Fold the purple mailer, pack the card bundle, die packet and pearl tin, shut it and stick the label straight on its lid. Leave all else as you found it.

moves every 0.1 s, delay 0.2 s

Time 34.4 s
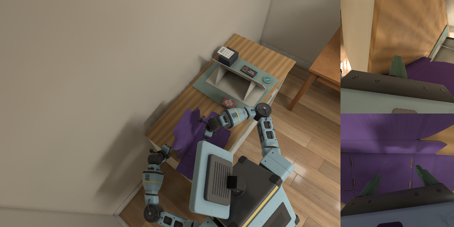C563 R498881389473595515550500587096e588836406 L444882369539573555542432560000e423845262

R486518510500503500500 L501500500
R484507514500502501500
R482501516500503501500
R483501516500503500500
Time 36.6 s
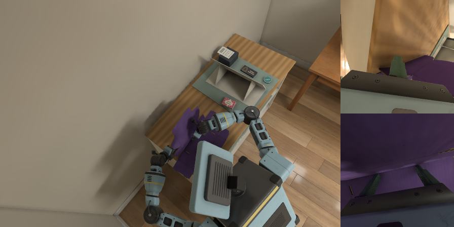C563 R487888397473594519557500582096e577841404 L449884362538573556541432561000e421847254

L531501482504492507500
L534501492503492509500
L534501505501492511500
L532501514498492513500
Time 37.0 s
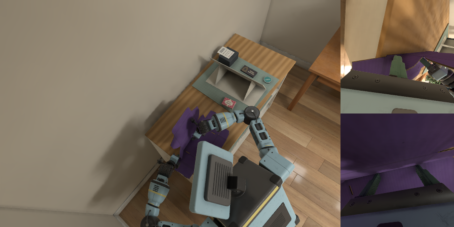C563 R487888397473594519557500582096e577841404 L460884354526573563542433561000e419844248

L526500522497492515500
L518500526497492515500
L510500528497493514500
L504500528497495512500e521488539
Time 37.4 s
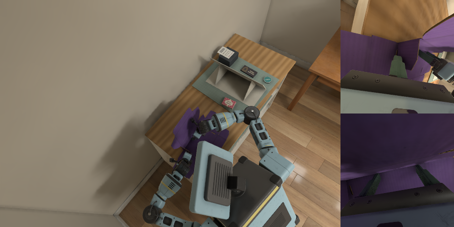C563 R487888397473594519557500582096e577841404 L473884361502578562547444568000e425842268

L497501528496498509500e518487530
L492501525495500506500
L493501515496500503500
L499500503
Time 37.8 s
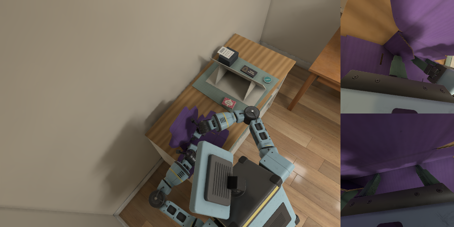C563 R487888397473594519557500582097e577841404 L473884373486581557551457574000e432837283

L514500490
L528500480500500499500
L538495479497503495500e505497506
L543490482493505491500e507494509
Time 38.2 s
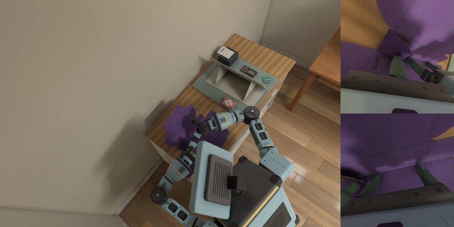C563 R487888397473594519557500582097e577841404 L478884370485582555552459575000e434838284

L545488483492506489500e509495511
L546489482492506489500
L545491480492506489500
L543496478492507488500
